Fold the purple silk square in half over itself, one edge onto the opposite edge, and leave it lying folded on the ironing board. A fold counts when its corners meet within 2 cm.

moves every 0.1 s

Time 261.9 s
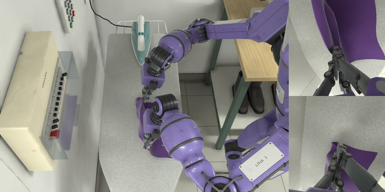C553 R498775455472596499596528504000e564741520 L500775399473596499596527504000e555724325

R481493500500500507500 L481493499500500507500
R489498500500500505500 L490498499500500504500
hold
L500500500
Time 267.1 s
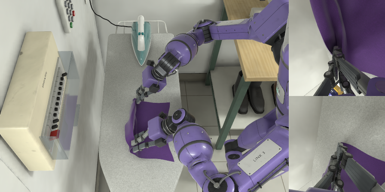C553 R492778455450586498586550503000e571745523 L489784399426567497567574503000e555719322

hold
hold
hold
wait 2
R503490499500502500500 L504493499500502501500e497486497
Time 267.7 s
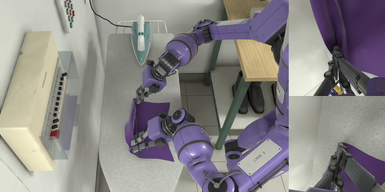C553 R492778455450587499586550503000e571745523 L490784399426567497567574502000e555719322

R508482499500504500500 L510487499500504502500e492468496
R515483499e498495503 L515485499500503503500e486452503
R521492499e503498506 L519489499e480442515
R523500499e507502505 L519494499e476434529
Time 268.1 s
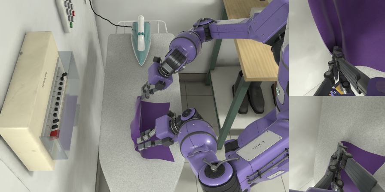C553 R500772455449586500586551500000e570743524 L497779398423564500564577500000e549700324

R522507499 L520502499e473430549
R518509499 L519507502500500499500e471427576
R515511499 L515509501e476430602
R513512500 L508504494498498499500e489447596
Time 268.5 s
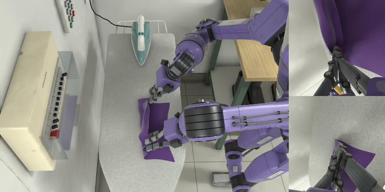C553 R507776454450586500586550500000e574746526 L504782399423564502564577500000e538671354

R512510500 L506501493e498473560
R512514498 L509507497499498499500e498498529
R513520498 L512514498499498499500e496512515
R509514500 L508510500e497510509
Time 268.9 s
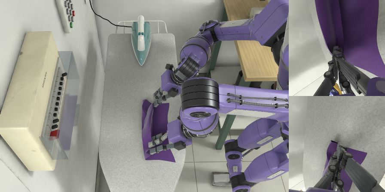C553 R513783454450586500586550500000e579749527 L508785396424564499564576501000e537666371

R504506502 L503504502
hold
hold
hold
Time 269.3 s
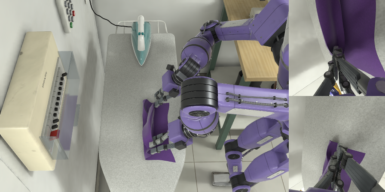C553 R513784454450586500586550500000e580750528 L508785397424564498564576500000e536667372

hold
hold
hold
hold
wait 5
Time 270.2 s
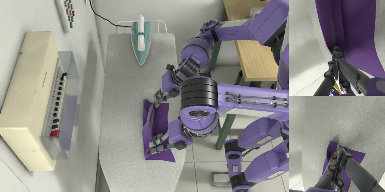C553 R513784454450586500586550500000e580750528 L508785397424565498565576500000e536667372

R495488500500500498500 L496491499500500495500e505485484
R490476501500500496500 L492480499500501490500e512469470
R485465500 L487469499500501488500e519457465
R482460500 L485465499500500487500e522458467
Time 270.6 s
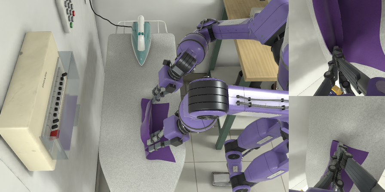C553 R509775454453588500588547500000e574746526 L505778397432573499573568500000e541656362

R477456500 L480461500500499486500e524459471
R474456501 L477461500500500485500e524464478
R471454501 L473458500501500487500
R471456500 L473461500501500489500e517479488
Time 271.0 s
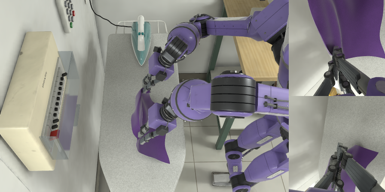C553 R500757454453588500588547501000e563735522 L497762397446584499584554500000e551639354

R473462501500500496500e471470490 L474466500500500490500e509501474
R470460499500500495500e471459492 L472465499500500492500e505509471
R471464499501501496500e477454495 L472467499500500495500e502513476
R475470500500501497500e483463494 L476473499500500497500e499515482
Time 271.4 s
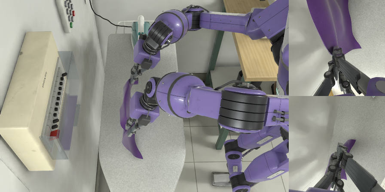C553 R486738453458591500591542501000e551719518 L484745397459591499591541500000e554642343

R481479502e489478494 L481481500
R486487502 L485487500
R491494501 L491492500
R497498500
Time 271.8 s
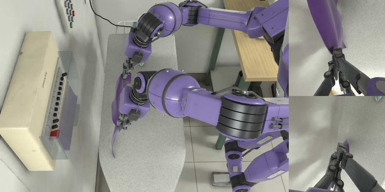C553 R480732454460592500592540500000e548712516 L477739397460592500592540500000e553644342

hold
L500500499
hold
hold
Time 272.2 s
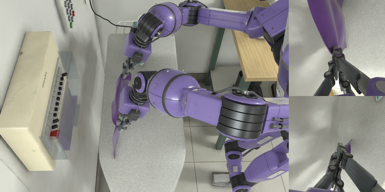C553 R480731454459591500591541500000e548712516 L477739397459591499591541500000e553644342

hold
hold
R500500501
hold
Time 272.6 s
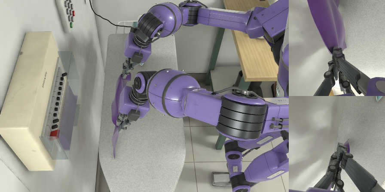C553 R480732454459591500591541500000e548712516 L477739397459591499591541500000e553644342

hold
hold
hold
hold
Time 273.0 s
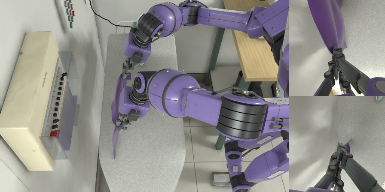C553 R480732454459591500591541500000e548712516 L477739397459591500591541500000e553644342

hold
hold
hold
hold
